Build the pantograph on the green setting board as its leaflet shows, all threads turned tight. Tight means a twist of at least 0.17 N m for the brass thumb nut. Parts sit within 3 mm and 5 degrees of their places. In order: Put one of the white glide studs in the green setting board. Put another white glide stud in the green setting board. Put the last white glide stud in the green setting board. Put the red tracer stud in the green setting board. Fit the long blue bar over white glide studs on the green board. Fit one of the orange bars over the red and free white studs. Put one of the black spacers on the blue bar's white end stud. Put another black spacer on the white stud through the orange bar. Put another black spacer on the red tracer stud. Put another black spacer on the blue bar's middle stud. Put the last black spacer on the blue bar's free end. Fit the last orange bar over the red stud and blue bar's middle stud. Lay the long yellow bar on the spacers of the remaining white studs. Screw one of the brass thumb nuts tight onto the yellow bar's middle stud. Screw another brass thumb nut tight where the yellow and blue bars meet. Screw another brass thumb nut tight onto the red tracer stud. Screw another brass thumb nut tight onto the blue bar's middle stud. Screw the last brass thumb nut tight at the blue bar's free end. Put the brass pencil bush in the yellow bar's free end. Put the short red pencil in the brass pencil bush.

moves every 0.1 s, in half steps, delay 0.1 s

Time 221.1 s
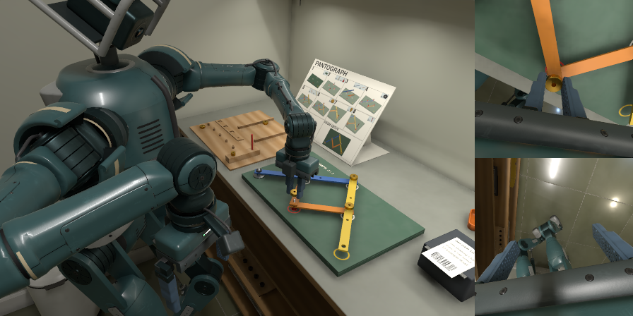C531 R483612344500600500443500418110e422566300 L537651446500600500572500430024e519585520

hold
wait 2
L500504500
L500508500
L500510500
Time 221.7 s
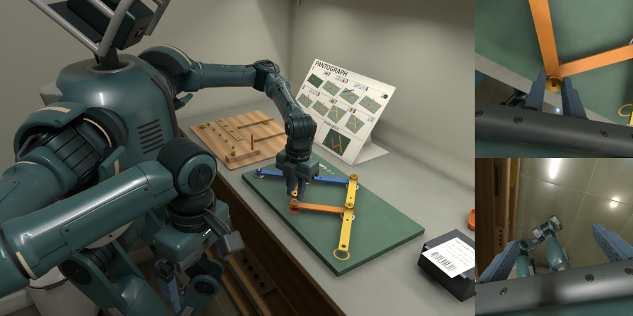C531 R483612344500600501443500418110e422566300 L537652446500600500572500430024e520586519

L500510500
L500510500
L500510500
L500508500
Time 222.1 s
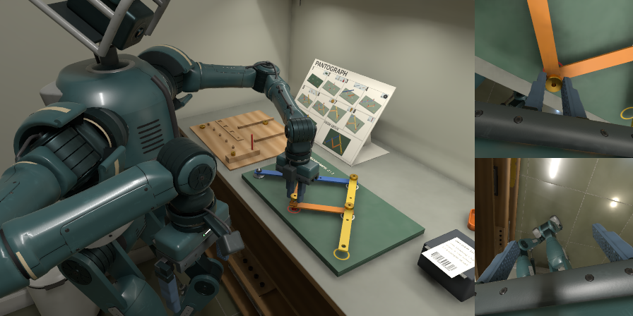C531 R483612344500600501443500418110e422566300 L537654446500600500572500430024e520587518

hold
hold
L500500500500546500500
L500500500500594500500e502490500
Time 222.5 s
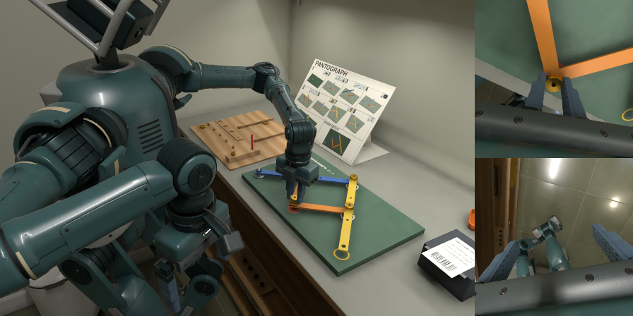C531 R483612344500600501443500418110e422566300 L537655446500600500568500427024e520587518

L500500500500610500500
L500500500500610500500
L500500500500610500500e502486500
L500500500500610500500
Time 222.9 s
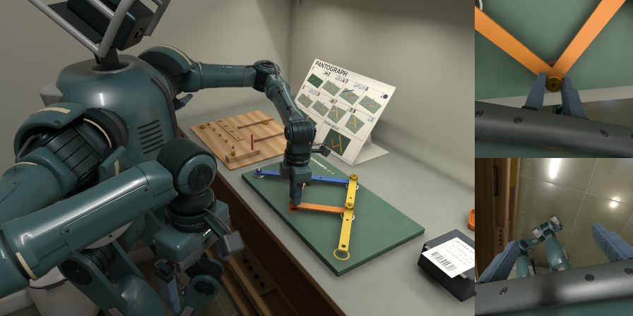C531 R483612344500600501443500418110e422566300 L537655446500600500503500400024e520586518

L500500500500610500500
L500500500500612500500
L500500500500612500500e503488496
L500500500502610500500
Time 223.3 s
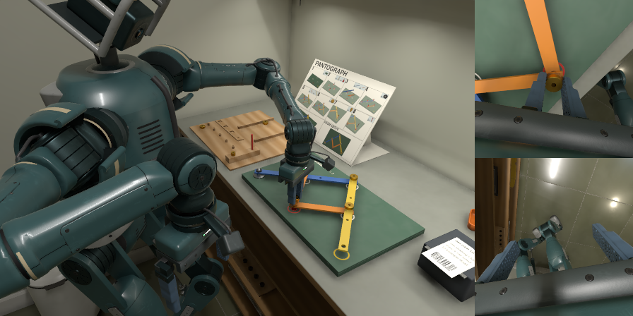C531 R483612344500600501443500418110e422566300 L537655446500600499427499431024e520584518

L500500500502610500500
L500500502500610500500
L500500502500610500500e502488498
L500500502500610500500
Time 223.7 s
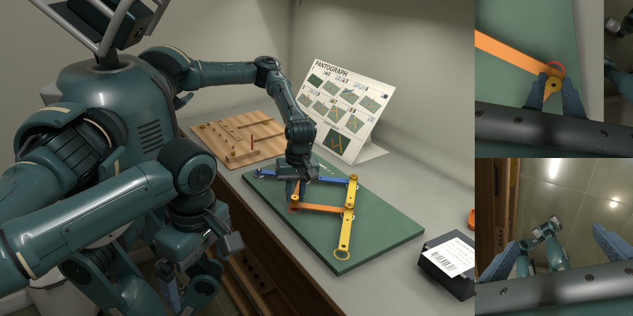C531 R483612344500600501443500418110e422566300 L537655446500600499400500508024e521582518

L500500502500610500500
L500500502500610500500e500494500
L500500502500612498500
L500500502500610498500e503488494
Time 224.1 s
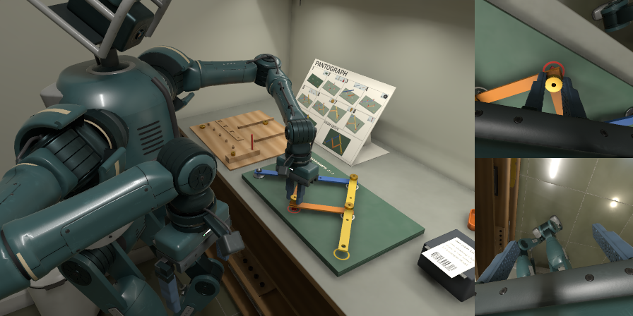C531 R483612344500600501443500418110e422566300 L537655446499600499440500580024e521580518

L500500502500612500500
L500500502502610500500
L500500502500610500500
L500500502500612500500e500492500
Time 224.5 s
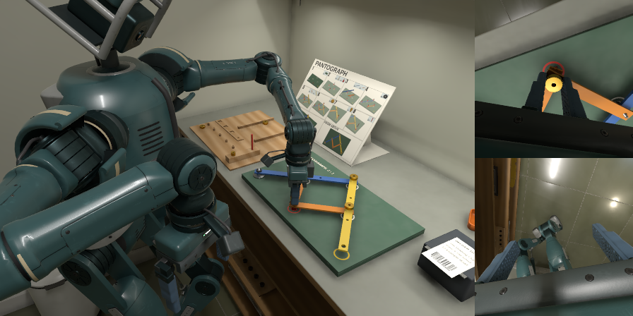C531 R483612344500600501443500418110e422567300 L537655446500600500529500596024e521579517

L502500500500612500500
L502500500502602500500
L500500500500566500500
hold
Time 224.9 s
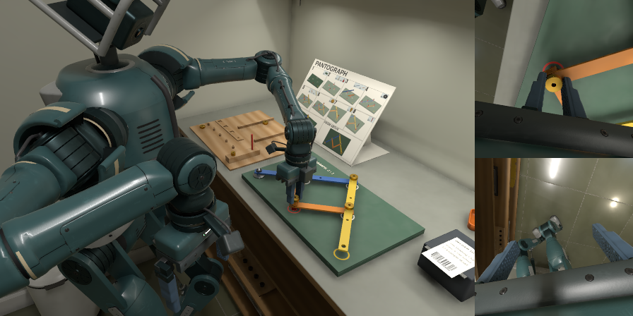C531 R483612344500600500443500418110e422566300 L537655446500600500585500553024e521578517

hold
L500500500500500500500
hold
L500500500500500500510
hold
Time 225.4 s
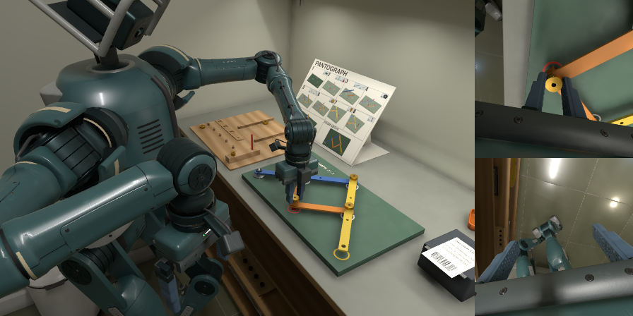C531 R483612344500600501443500418110e422566300 L537655446500600500590500544026e521578517

hold
hold
L500500500500492500500
L500500500500452500500e500498500
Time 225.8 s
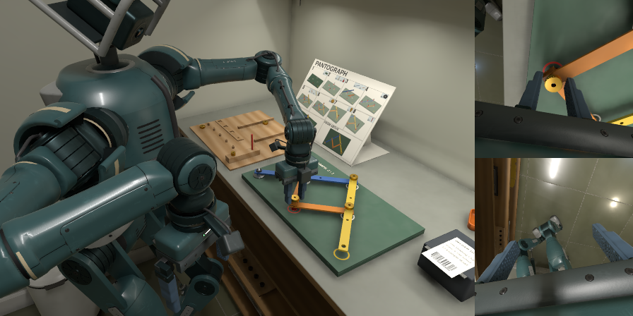C531 R483612344500600501443500418110e422566300 L537655446500600500589500545034e521578517

L500500500500408500500
L500500500500390500500e500502500
L500500500500384500500
L500498498500386500500
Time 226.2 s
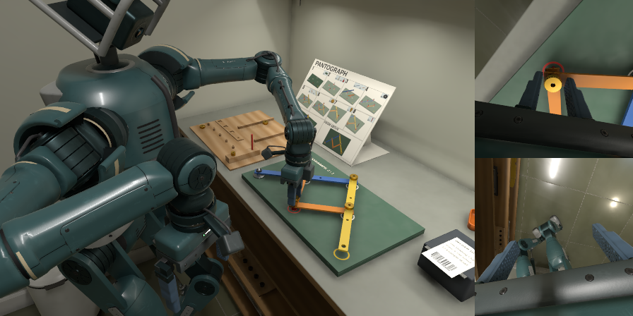C531 R483612344500600501443500418110e422566300 L537655446500600500542500591034e521578517

L500500500500384500500e500502498
L500502500500382500500
L500500500500384500500
L500500500500386500500
